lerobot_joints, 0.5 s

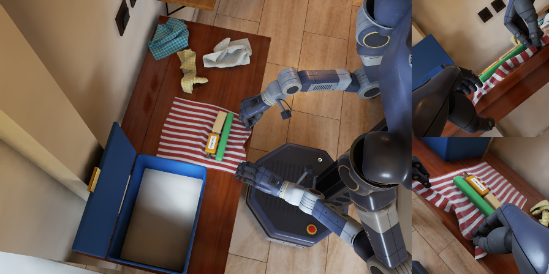R joints -1 -15 -22 114 2 -62 4, 345 -26 21, -6 16 -98, 94 34 0, 0, tips 14 42 125, 22 52 126, 2 48 125, -12 47 121, -27 49 110. L joints -49 -48 5 98 54 37 -37, 314 147 -2, 64 -17 -75, -72 19 -67, 62, tips 15 -8 124, 21 -85 125, 4 -86 125, -12 -86 122, -27 -87 109. Torso joints 618. Base. Camera 402 538 1233, 7 -37 -93, -97 -23 2
{"right_j1.pos": -1.4, "right_j2.pos": -15.3, "right_j3.pos": -22.1, "right_j4.pos": 113.6, "right_j5.pos": 2.0, "right_j6.pos": -62.0, "right_j7.pos": 3.9, "right_grip.pos": 0, "right_thumb_x.pos": 14.1, "right_thumb_y.pos": 41.8, "right_thumb_z.pos": 124.9, "right_index_x.pos": 22.2, "right_index_y.pos": 51.7, "right_index_z.pos": 126.1, "right_middle_x.pos": 2.4, "right_middle_y.pos": 48.4, "right_middle_z.pos": 125.2, "right_ring_x.pos": -12.3, "right_ring_y.pos": 46.9, "right_ring_z.pos": 121.4, "right_little_x.pos": -27.1, "right_little_y.pos": 48.9, "right_little_z.pos": 109.6, "left_j1.pos": -49.2, "left_j2.pos": -47.8, "left_j3.pos": 4.8, "left_j4.pos": 98.5, "left_j5.pos": 54.2, "left_j6.pos": 37.4, "left_j7.pos": -37.1, "left_grip.pos": 65, "left_thumb_x.pos": 15.1, "left_thumb_y.pos": -7.9, "left_thumb_z.pos": 124.5, "left_index_x.pos": 21.2, "left_index_y.pos": -85.2, "left_index_z.pos": 124.9, "left_middle_x.pos": 3.6, "left_middle_y.pos": -85.5, "left_middle_z.pos": 125.4, "left_ring_x.pos": -12.5, "left_ring_y.pos": -85.6, "left_ring_z.pos": 122.0, "left_little_x.pos": -27.5, "left_little_y.pos": -87.5, "left_little_z.pos": 109.1, "t1.pos": 618.1, "forward.pos": 0.0, "left.pos": 0.0, "turn_left.pos": 0.0}

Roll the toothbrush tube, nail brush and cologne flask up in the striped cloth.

{"right_j1.pos": -1.4, "right_j2.pos": -15.3, "right_j3.pos": -22.0, "right_j4.pos": 113.6, "right_j5.pos": 2.0, "right_j6.pos": -62.0, "right_j7.pos": 3.9, "right_grip.pos": 0, "right_thumb_x.pos": 19.2, "right_thumb_y.pos": 74.6, "right_thumb_z.pos": 107.8, "right_index_x.pos": 19.0, "right_index_y.pos": 31.0, "right_index_z.pos": 116.2, "right_middle_x.pos": 4.7, "right_middle_y.pos": 39.6, "right_middle_z.pos": 120.2, "right_ring_x.pos": -12.3, "right_ring_y.pos": 47.0, "right_ring_z.pos": 121.1, "right_little_x.pos": -27.5, "right_little_y.pos": 49.4, "right_little_z.pos": 109.6, "left_j1.pos": -50.4, "left_j2.pos": -47.2, "left_j3.pos": 5.0, "left_j4.pos": 97.5, "left_j5.pos": 55.1, "left_j6.pos": 38.2, "left_j7.pos": -37.2, "left_grip.pos": 65, "left_thumb_x.pos": 15.0, "left_thumb_y.pos": -7.6, "left_thumb_z.pos": 124.0, "left_index_x.pos": 21.3, "left_index_y.pos": -85.3, "left_index_z.pos": 124.9, "left_middle_x.pos": 3.6, "left_middle_y.pos": -85.6, "left_middle_z.pos": 125.4, "left_ring_x.pos": -12.4, "left_ring_y.pos": -85.3, "left_ring_z.pos": 121.8, "left_little_x.pos": -27.4, "left_little_y.pos": -87.7, "left_little_z.pos": 109.0, "t1.pos": 618.3, "forward.pos": -0.1, "left.pos": 0.0, "turn_left.pos": 0.0}
